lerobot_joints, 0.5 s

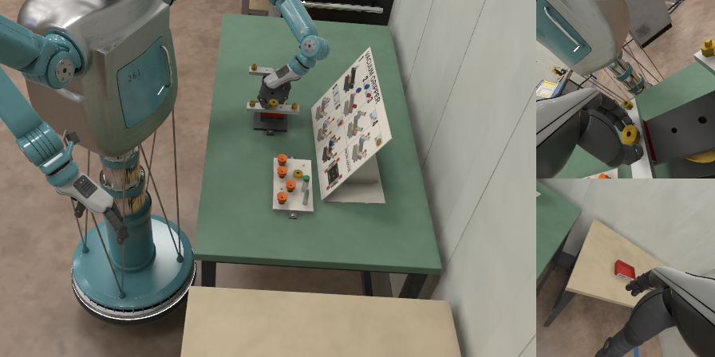R joints 10 143 -42 129 -30 5 156, 339 -455 1153, 0 0 -100, 100 0 0, 96, tips 15 -12 123, 21 106 124, 4 106 125. L joints 83 58 -101 88 -59 82 68, 375 305 983, 0 1 -100, 71 71 1, 35, tips 15 -22 124, 21 -72 126, 4 -72 125. Torso joints 414. Base. Camera 973 -1061 2198, -27 63 -72, 88 47 8
{"right_j1.pos": 9.6, "right_j2.pos": 142.8, "right_j3.pos": -41.9, "right_j4.pos": 128.9, "right_j5.pos": -29.7, "right_j6.pos": 5.0, "right_j7.pos": 156.0, "right_grip.pos": 100, "right_thumb_x.pos": 15.0, "right_thumb_y.pos": -12.0, "right_thumb_z.pos": 123.1, "right_index_x.pos": 21.2, "right_index_y.pos": 105.6, "right_index_z.pos": 124.3, "right_middle_x.pos": 4.0, "right_middle_y.pos": 106.3, "right_middle_z.pos": 125.3, "left_j1.pos": 82.6, "left_j2.pos": 57.6, "left_j3.pos": -100.6, "left_j4.pos": 87.7, "left_j5.pos": -59.3, "left_j6.pos": 82.0, "left_j7.pos": 67.9, "left_grip.pos": 37, "left_thumb_x.pos": 15.4, "left_thumb_y.pos": -22.0, "left_thumb_z.pos": 123.9, "left_index_x.pos": 21.1, "left_index_y.pos": -72.1, "left_index_z.pos": 125.5, "left_middle_x.pos": 4.1, "left_middle_y.pos": -72.4, "left_middle_z.pos": 125.4, "t1.pos": 414.3, "forward.pos": 0.0, "left.pos": 0.0, "turn_left.pos": 0.0}

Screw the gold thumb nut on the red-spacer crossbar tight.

{"right_j1.pos": 9.5, "right_j2.pos": 142.9, "right_j3.pos": -41.9, "right_j4.pos": 129.1, "right_j5.pos": -29.7, "right_j6.pos": 4.9, "right_j7.pos": 156.0, "right_grip.pos": 100, "right_thumb_x.pos": 15.0, "right_thumb_y.pos": -12.0, "right_thumb_z.pos": 123.1, "right_index_x.pos": 21.2, "right_index_y.pos": 105.6, "right_index_z.pos": 124.3, "right_middle_x.pos": 4.0, "right_middle_y.pos": 106.3, "right_middle_z.pos": 125.3, "left_j1.pos": 80.5, "left_j2.pos": 67.2, "left_j3.pos": -99.2, "left_j4.pos": 95.8, "left_j5.pos": -57.6, "left_j6.pos": 65.8, "left_j7.pos": 87.8, "left_grip.pos": 37, "left_thumb_x.pos": 15.5, "left_thumb_y.pos": -21.8, "left_thumb_z.pos": 123.9, "left_index_x.pos": 20.9, "left_index_y.pos": -72.9, "left_index_z.pos": 125.5, "left_middle_x.pos": 4.1, "left_middle_y.pos": -72.4, "left_middle_z.pos": 125.4, "t1.pos": 414.3, "forward.pos": -0.1, "left.pos": 0.2, "turn_left.pos": 0.0}
